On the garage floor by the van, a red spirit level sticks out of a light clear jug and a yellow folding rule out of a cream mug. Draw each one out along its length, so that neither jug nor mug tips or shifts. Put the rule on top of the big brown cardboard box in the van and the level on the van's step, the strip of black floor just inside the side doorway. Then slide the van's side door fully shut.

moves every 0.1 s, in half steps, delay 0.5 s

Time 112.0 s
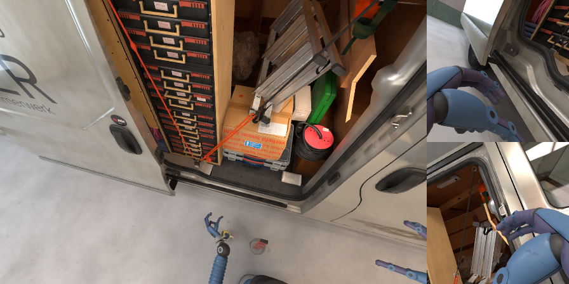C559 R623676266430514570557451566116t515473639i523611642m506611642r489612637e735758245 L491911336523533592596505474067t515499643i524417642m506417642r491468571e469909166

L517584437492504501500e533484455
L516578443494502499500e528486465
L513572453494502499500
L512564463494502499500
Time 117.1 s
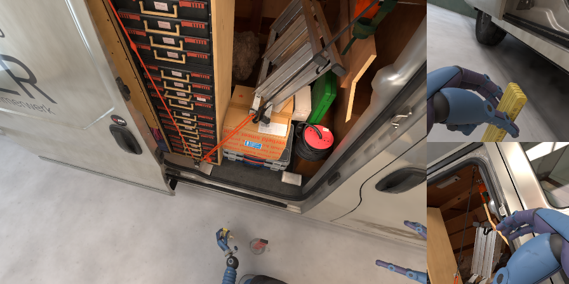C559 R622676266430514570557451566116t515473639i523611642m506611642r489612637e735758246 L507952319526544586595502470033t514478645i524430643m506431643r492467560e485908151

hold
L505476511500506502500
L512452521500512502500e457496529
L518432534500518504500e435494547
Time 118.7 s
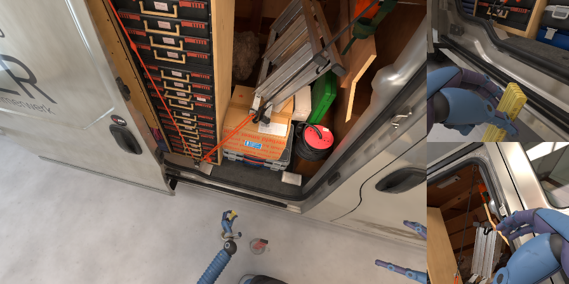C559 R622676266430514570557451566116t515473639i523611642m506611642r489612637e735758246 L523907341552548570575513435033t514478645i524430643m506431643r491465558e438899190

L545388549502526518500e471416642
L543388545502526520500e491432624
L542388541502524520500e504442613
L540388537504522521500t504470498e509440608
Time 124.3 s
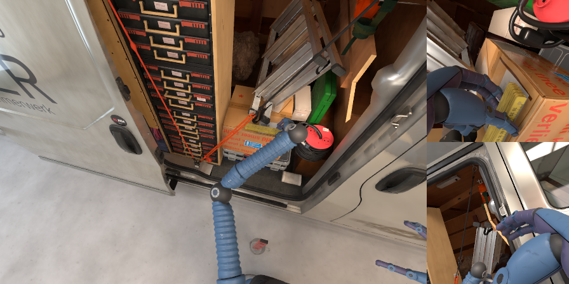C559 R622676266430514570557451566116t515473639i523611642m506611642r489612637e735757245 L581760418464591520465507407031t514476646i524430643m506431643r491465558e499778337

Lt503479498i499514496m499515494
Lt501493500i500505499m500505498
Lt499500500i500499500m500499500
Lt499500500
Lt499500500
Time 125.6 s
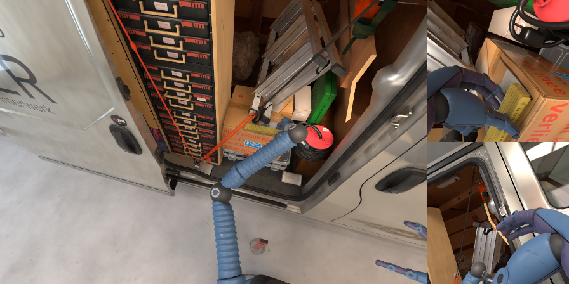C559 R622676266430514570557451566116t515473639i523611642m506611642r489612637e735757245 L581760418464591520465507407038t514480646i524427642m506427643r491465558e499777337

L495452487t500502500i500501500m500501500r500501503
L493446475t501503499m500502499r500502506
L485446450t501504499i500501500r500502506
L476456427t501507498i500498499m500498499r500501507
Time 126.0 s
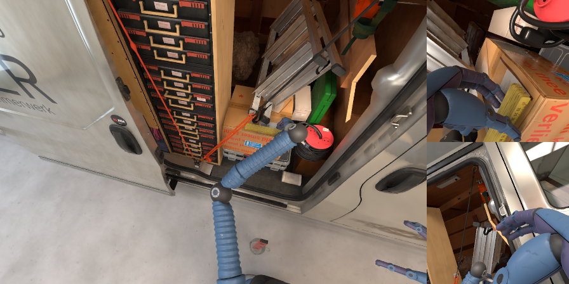C559 R622676266430514570557451566116t515473639i523611642m506611642r489612637e735757245 L581760418464591520465507407044t514484646i524425643m506425643r491465558e499777337

L470482422506504501500t500509498i500494499m500494499r500502506e448514494
L468512428514508501500t500511498i500491500m500491500r500502505e434530495
L465546436519510506500t500511498i500490500m500490500r500501503e422554494
L464570442523508509500t500511498i500490500m500490500e415564489
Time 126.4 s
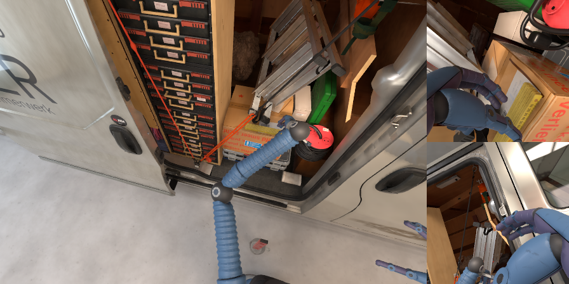C559 R622676266430514570557451566116t515473639i523611642m506611642r489612637e735757245 L580751415464591520465507407046t514487646i524426643m506426643r491466562e500773336

L466594446525508511500m500493500r500500501e413572485
L465608448527508513500e412574478
L465628450526508517500e414580475
L467636454526506517500e421578471
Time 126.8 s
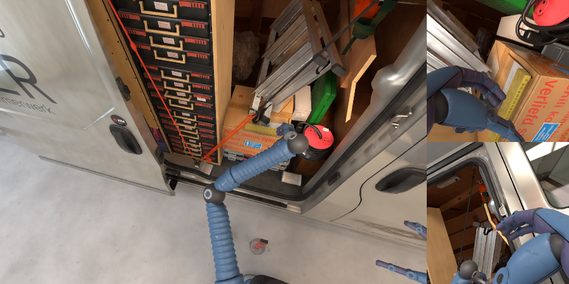C559 R622676266430514570557451566116t515473639i523611642m506611642r489612637e735757245 L575749400464589528461513409064t515498643i524419642m506419642r491469569e490774335

L468642458526506519500e425576468
L466644458526508519500e426572462
L466644458526508519500e430572458
L466646458526508519500e436570457
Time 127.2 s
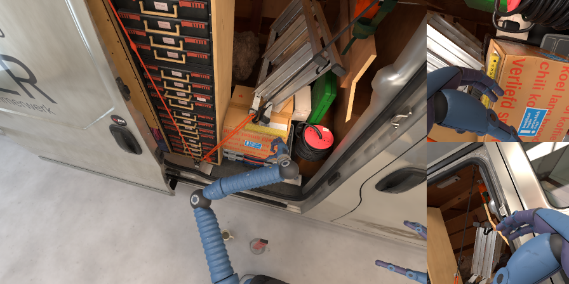C559 R622676266430514570557451566116t515473639i523611642m506611642r489612637e735757245 L567769390459578547454527415081t515507642i524411642m506410642r491469570e472788332

L466646458526510521500e440568455
L466648458524512521500e441566451
L465644454522514518500e445564448
L463638450522514518500e447556448
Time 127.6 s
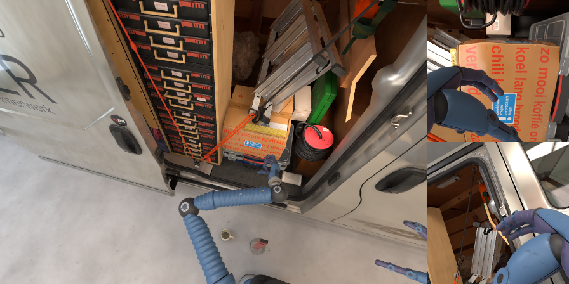C559 R622676266430514570557451566116t515473639i523611642m506611642r489612637e735757246 L560798383453562563445536424081t515507642i524410642m506410642r491469570e455802325

L462640444520516520500e449552446
L460636439518518520500e450548442
L459630431516520520500e450540440
L458628423514520520500e452534443
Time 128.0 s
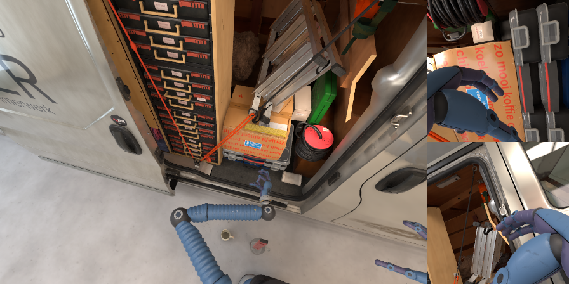C559 R622676266430514570557451566116t515473639i523611642m506611642r489612637e735757246 L553828375451542577434540436081t515507642i524410642m506410642r491469570e442816315

L457622417512522517500e454526443
L457616411510524517500e454520443
L458608403506526519500e456514443
L461602395502528518500e460510445
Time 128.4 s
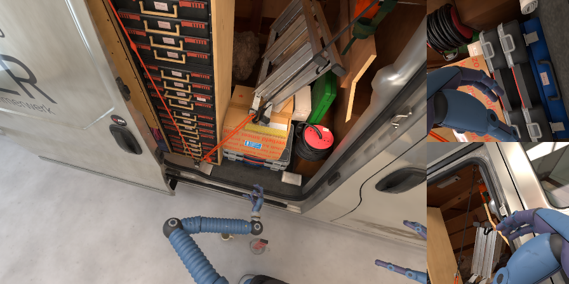C559 R622676266430514570557451566116t515473639i523611642m506611642r489612637e735757246 L545856363456524587422539450081t515507642i524410642m506410642r491469570e430827303

L466596390498528518500e463506450
L472592386494528517500e470506457
L478586383492528517500e476506463
L487582378490528517500e483510470
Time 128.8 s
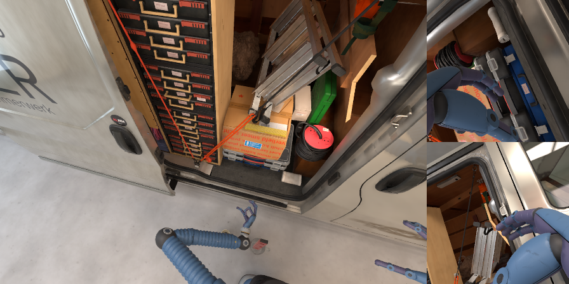C559 R622676266430514570557451566116t515473639i523611642m506611642r489612637e735757245 L537881346469511595411531468081t515507642i524410642m506410642r491469570e420832291

L501576377486528515500e494518479
L515572379484528514500e505526490
L531570385483526512500e516538500
L542566394481526512500e525544509
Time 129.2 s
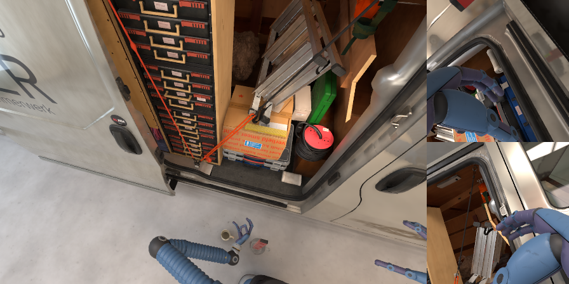C559 R622676266430514570557451566116t515473639i523611642m506611642r489612637e735757246 L532902323488510599403519486081t515507642i524410642m506410642r491469570e412833280

L556560407481524510500e536550518
L565558422481522510500e546556525
L574550448481518508500e553554534
L578546470481516506500e558550538
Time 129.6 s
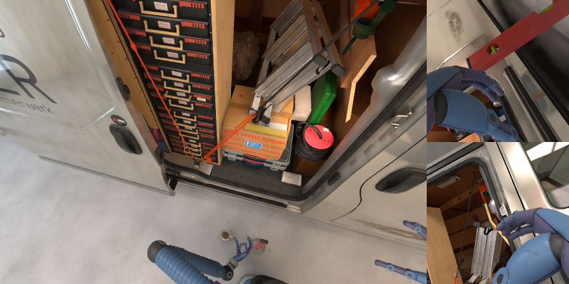C559 R622676266430514570557451566116t515473639i523611642m506611642r489611637e735758246 L533919297506519598400507505081t515507642i524410642m506410642r491469570e410837275

L579538498483512504500e560540543
L574532522485508504500
L560524543487502505500
L543518553490500503500e535504534
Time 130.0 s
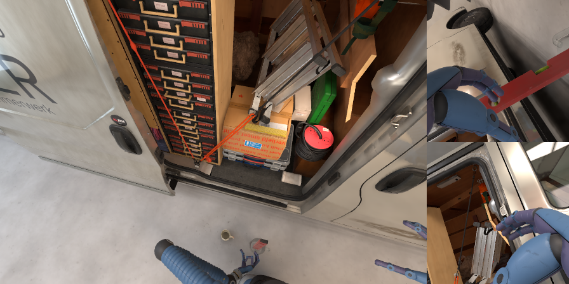C559 R622676266430514570557451566116t515473639i523611642m506611642r489612637e735757246 L546933279520533592402502520081t515507642i524410642m506410642r491469570e417847278

L524508539e520496524
hold
hold
hold
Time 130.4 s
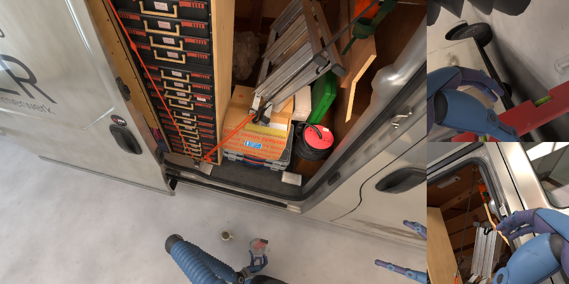C559 R622676266430514570557451566116t515473639i523611642m506611642r489612637e735757246 L562942280525543587404501527081t515507642i524410642m506410642r491469570e429856286

L500496500
hold
hold
L502496500
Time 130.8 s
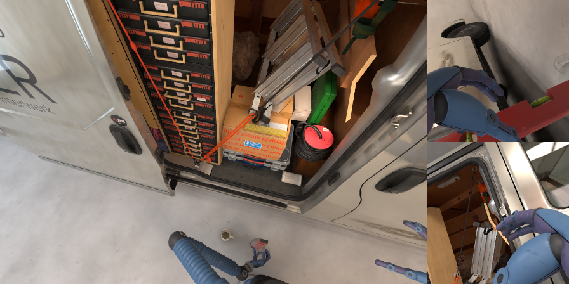C559 R622676266430514570557451566116t515473639i523611642m506611642r489612637e735757246 L566944286525547585404502527081t515507642i524410642m506410642r491469570e433856290

hold
hold
L500498500
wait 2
L503510508t500498500i500504500m500504500
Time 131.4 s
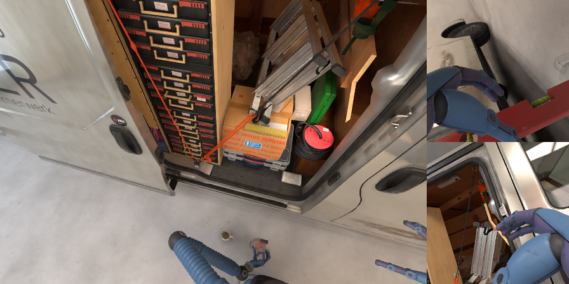C559 R622676266430514570557451566116t515473639i523611642m506611642r489612637e735757246 L566944286525547585404502527081t515507642i524410642m506410642r491469570e433856290

L506526519t500498501i500502500m500502500
L507542527t500489503i499506500m500506499r500500498
L509548531t500498500i500501500m500501500r500500501e525516511
L509548527t500497501i500503500m500503500r500500499e527516513
L509540525t500504498i500499500m500499500r500500501
L504530517t500502499i500499500
L503516510
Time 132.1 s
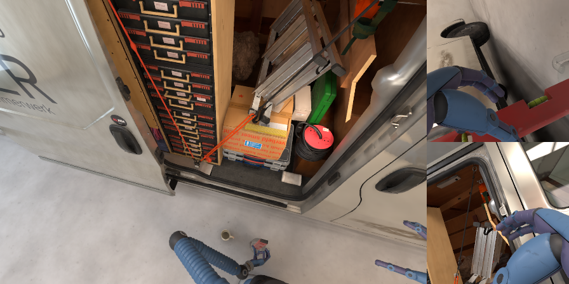C559 R622676266430514570557451566116t515473639i523611642m506611642r489612637e735757246 L567947288525547585404502527078t515505642i524413642m506413642r491469570e434857291

L502506504
hold
hold
Lt500498500i500502500m500501500
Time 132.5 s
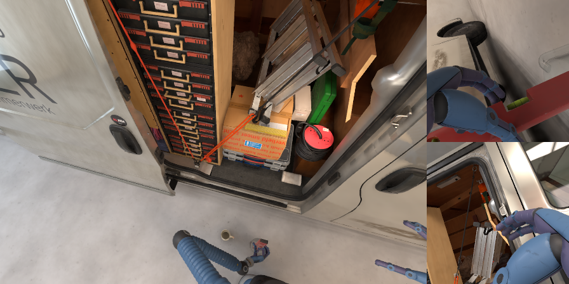C559 R622676266430514570557451566116t515473639i523611642m506611642r489612637e735757246 L569957294525546585404502527071t515501643i524415642m506415642r491469570e439861292

Lt500495501i500505500m500505500
Lt500495501
Lt500501500i500505500m500505500
Li500505500m500505500
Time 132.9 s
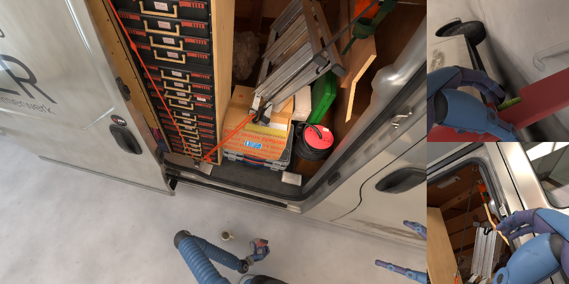C559 R622676266430514570557451566116t515473639i523611642m506611642r489612637e735757245 L569959296525547585404502527073t515503642i524414642m506414642r491469570e440862292

Li500505500m500505500
Li500505500m500501500
Li501500500
Lt500487503i500504499m500505499r500500499
Lt501474504i499511498m500512497r500500496
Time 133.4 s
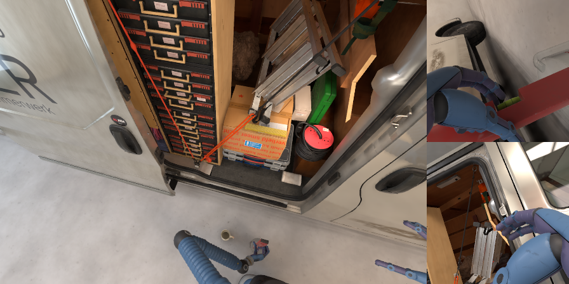C559 R622676266430514570557451566116t515473639i523611642m506611642r489612637e735757245 L569959296525547585404502527065t515499643i524419642m506419642r491469570e440862292

Lt501465503i498516496m500516495
Lt501469502i498516496m500516495r500500496
Lt501469501i498519496m500518495r500499496
hold
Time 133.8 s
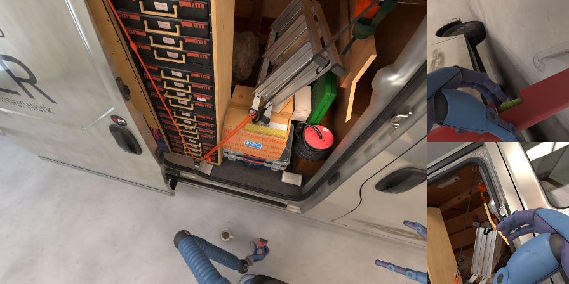C559 R622676266430514570557451566116t515473639i523611642m506611642r489612637e735757245 L569959296525547585404502527064t515502643i524424642m506422642r491469570e440862292

Lr500499497
Lr500499497
L500490500
L500478500r500499497
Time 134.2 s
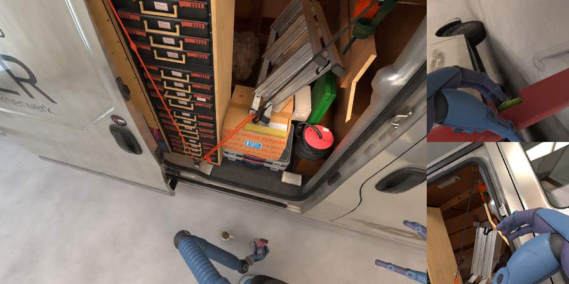C559 R622676266430514570557451566116t515473639i523611642m506611642r489612637e735757245 L569959296525547585404502527055t515493645i524424642m506423642r491469566e440862292

L500454500e489478509
L502430498m499519494r500499498e483466510
L502406500e475456509
L500394498500500500500r499498499e469450507
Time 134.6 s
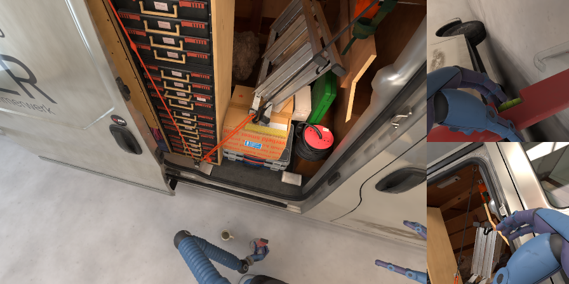C559 R622676266430514570557451566116t515473639i523611642m506611642r489611637e735757245 L569959296525547585404502527055t515494645i524425642m506424642r491467562e440862292

L500386498e469448507
L500386498e471448507
L500394500e475452505
L500410500e481460504
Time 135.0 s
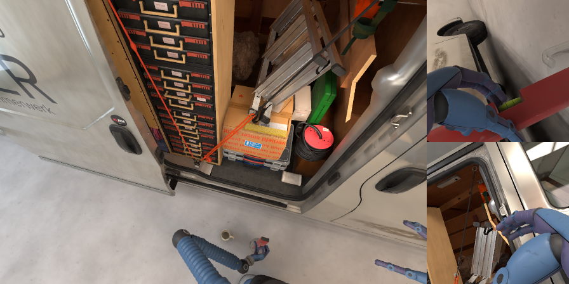C559 R622676266430514570557451566116t515473639i523611642m506611642r489612637e735757246 L569952296525547585404502527054t515493645i524424643m507424643r491466559e438858293

L500436500e488472503
L500468498
hold
hold
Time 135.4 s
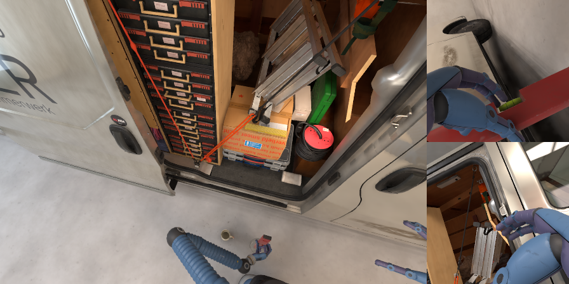C559 R622676266430514570557451566116t515473639i523611642m506611642r489612637e735757245 L569930296525547585404502527054t515494645i524424643m506424643r490464558e431847295

hold
L506476523499498494500
L513456550496496485500
L515448570492494483500e489466507
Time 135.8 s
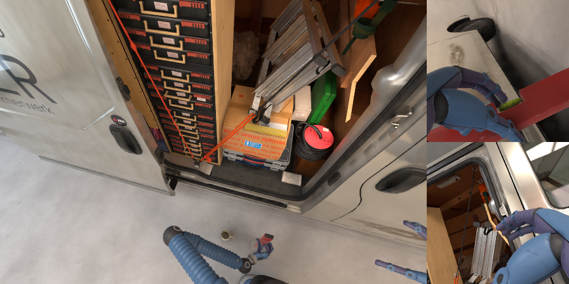C559 R622676266430514570557451566116t515473639i523611642m506611642r489612637e735757245 L569917296525547585404502527054t515494645i524425643m506424643r490464558e428841295

L514456576488492483500e493468509
L512460580484490482500e495472508
L507460581480486482500e493474505
L504458579478484482500e494474503
